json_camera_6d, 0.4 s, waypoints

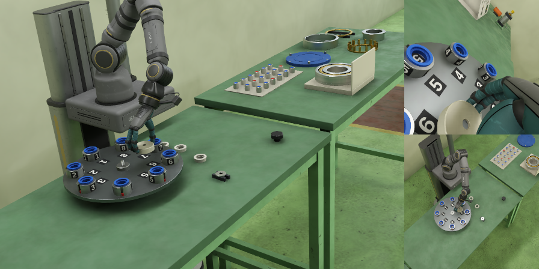R -173 32 1623, 9 91 41, -70 35 -62, 52, tips 12 6 105, 20 70 105, 5 70 105. Base. Camera 783, -9 -91 -41
{"arm": {"position": [-0.173, 0.032, 1.623], "rotation": [0.710, 0.232, -0.665, -0.698, 0.354, -0.622], "gripper": 0.052, "thumb": [0.012, 0.006, 0.105], "index": [0.020, 0.070, 0.105], "middle": [0.005, 0.070, 0.105]}, "base": [0.000, 0.000, 0.000]}

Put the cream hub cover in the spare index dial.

{"arm": {"position": [-0.238, 0.057, 1.604], "rotation": [0.589, 0.278, -0.759, -0.803, 0.309, -0.510], "gripper": 0.037, "thumb": [0.012, 0.025, 0.103], "index": [0.019, 0.060, 0.105], "middle": [0.005, 0.059, 0.103]}, "base": [0.000, 0.000, 0.000]}
